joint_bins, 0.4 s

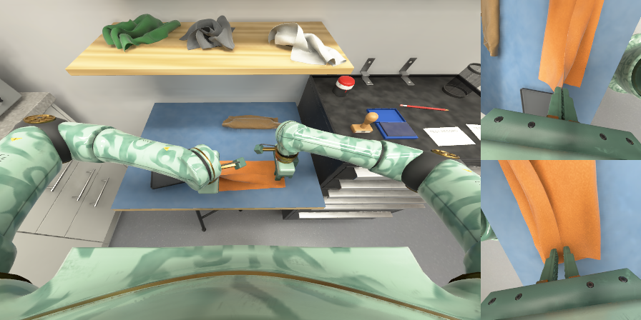R joints 60 35 -81 103 96 -105 10, 398 -141 836, -8 0 -100, 100 0 -8, 12. L joints 76 29 -101 130 77 -110 50, 364 82 909, 38 -1 -93, -93 0 -38, 2. Torso joints 359. Base. Head 0 58. Camera 128 0 1381, 53 0 -85, 0 -100 0

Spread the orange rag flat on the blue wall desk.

127 129 127 132 127 128 131 6 128 128 128 128 128 128 128 0 128 128 128 128 128 128
